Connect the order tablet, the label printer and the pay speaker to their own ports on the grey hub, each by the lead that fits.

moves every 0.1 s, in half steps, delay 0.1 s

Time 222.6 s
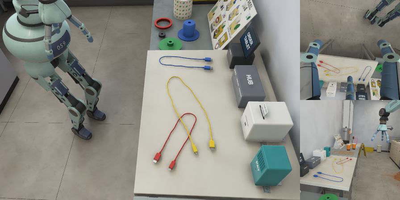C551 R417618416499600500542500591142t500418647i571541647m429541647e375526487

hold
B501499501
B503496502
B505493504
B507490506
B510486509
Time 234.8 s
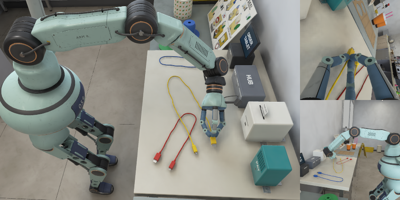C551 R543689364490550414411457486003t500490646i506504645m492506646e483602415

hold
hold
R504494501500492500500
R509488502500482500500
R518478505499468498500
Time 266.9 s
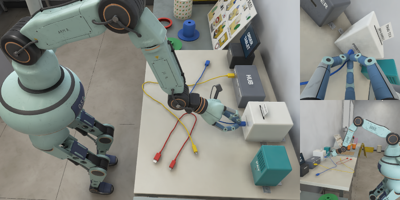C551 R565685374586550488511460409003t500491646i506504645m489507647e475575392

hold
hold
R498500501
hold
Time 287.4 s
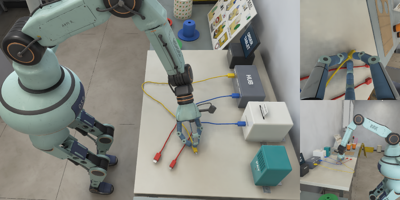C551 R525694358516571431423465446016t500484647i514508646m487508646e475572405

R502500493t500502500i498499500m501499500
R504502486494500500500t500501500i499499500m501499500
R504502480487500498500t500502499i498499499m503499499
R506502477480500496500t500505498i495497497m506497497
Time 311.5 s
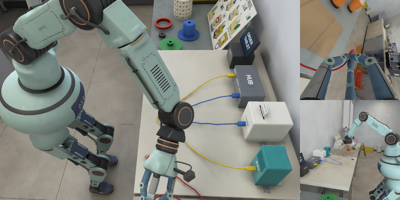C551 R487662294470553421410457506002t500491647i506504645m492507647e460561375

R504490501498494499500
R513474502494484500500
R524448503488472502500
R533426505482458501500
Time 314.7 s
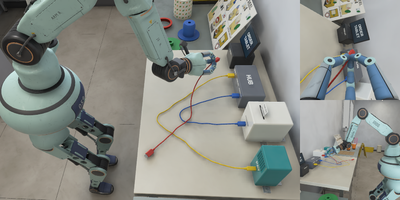C551 R549664434574540554567454442001t500492647i506503645m492507647e466558403

R509548606495504510500
R513546605495516510500
R512542603495526510500
R512540597497534509500
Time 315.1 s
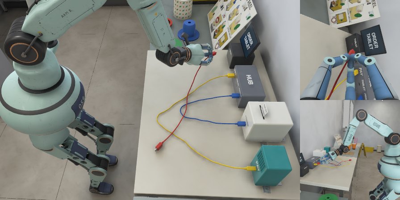C551 R552675458574547547566457439001t500492647i506503645m492507647e470564419

R514532575500542508500
R515528556505552509500
R519520528510558505500
R525516505514560504500
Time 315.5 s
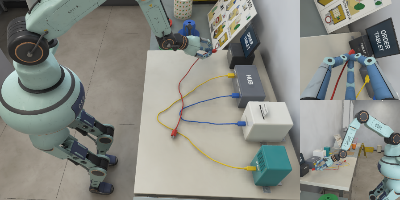C551 R555682472582552522546462420001t500492647i506503645m492507647e469570438

R530516495511548503500
R531516493506530500500
R525514494502516499500
R518510497500506500500
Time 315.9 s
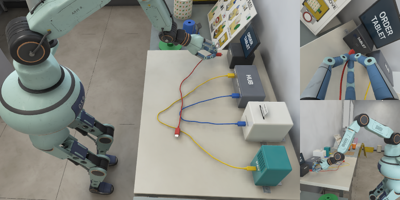C551 R562685471585553500520469407001t500492647i506503645m492507647e469577447

hold
hold
R502500499
R502500499
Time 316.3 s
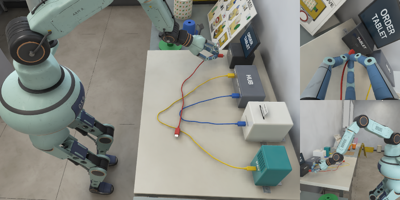C551 R563686471585553499518468407001t500492647i506503645m492507647e470579448

hold
hold
R506498500503502495500
R511498501504504493500
R513498500505506490500
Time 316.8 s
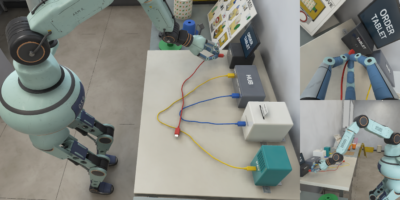C551 R564686471586551499517469407001t500492647i506503645m492507647e470580448

R513498500505504490500
hold
R502500501
hold
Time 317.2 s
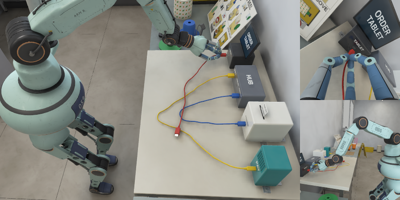C551 R566686471589547498513471405001t500492647i506503645m492507647e471582448

hold
hold
hold
hold
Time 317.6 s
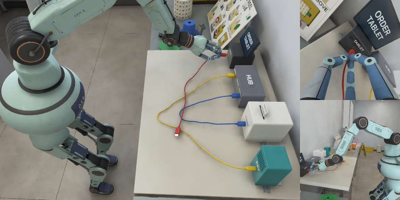C551 R567686471589546498513471405001t500492647i506503645m492507647e471582448

R504496501
R509496502
R510498499
R508502498
R505504496
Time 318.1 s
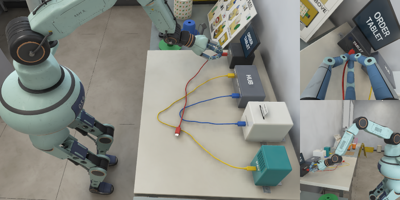C551 R568685471589546498513471405001t500492647i506503645m492507647e471583448

R503504497
R503502497
R505502496
R506500500
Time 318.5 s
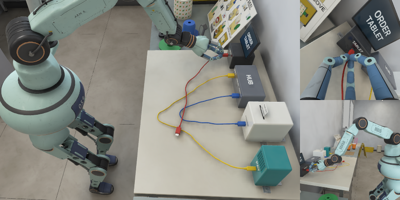C551 R569686470589546498513471405000t500492647i506503645m493507646e472583448

R507498504
hold
hold
hold
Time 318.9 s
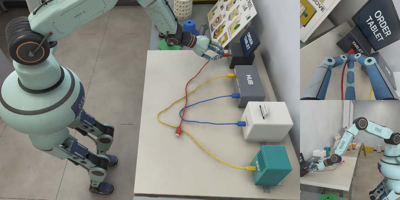C551 R569686471588547498513471405000t500492647i506503645m492506646e472584448

R507498502i497498498m506495496
R509498503t500505498m505495497
R515498502i498499499
R523498499t500504498
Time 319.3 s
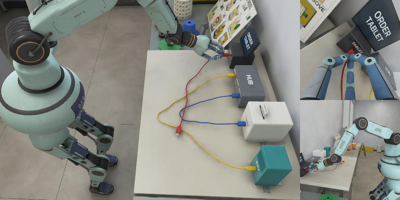C551 R570685471588547498513471405001t500492647i505503645m491506646e472584448

R527498498m506497497
R531496499
R535496498
R535496498501502496500i499499499
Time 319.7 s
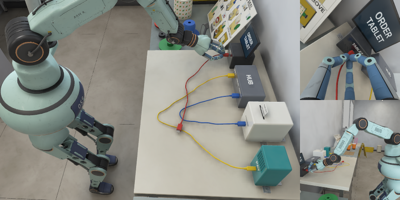C551 R571685471588547498514471405003t500490647i505503645m489505647e472584447

R527500494m507496497
R523498493
R513500494
R498502494
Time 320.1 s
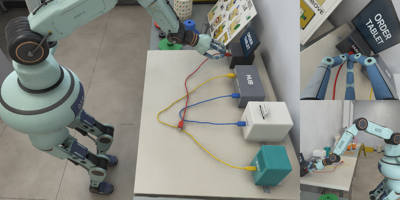C551 R572685472588547498514471405003t500490647i505503644m490507647e472585447

R493504496
R491506497
hold
hold
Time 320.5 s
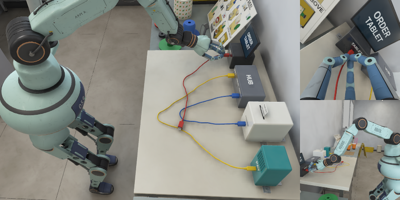C551 R570685471589546498513471405000t500492646i506504645m493505646e472584448

R498500501
Rt500504501i499499502m498500501
hold
Rt500503500i498498501
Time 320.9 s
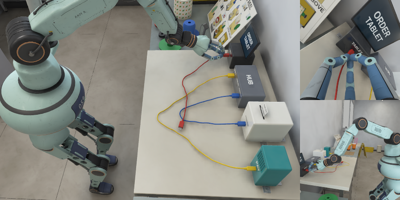C551 R570685471589546498513471405000t500493648i506505646m492505646e472584448

R506498500t500505498i498497499m504498499
R512498498t500506497i495496497m506496498
R516498497
R522498498i496496497m506497497
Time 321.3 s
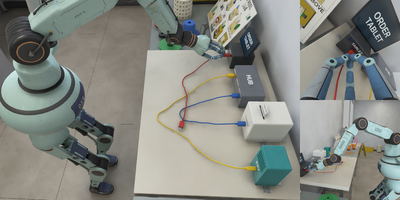C551 R570685471589546498513471405000t500493648i505505647m491505647e472584448

R529498498
R532498497
R537500497
R539498497
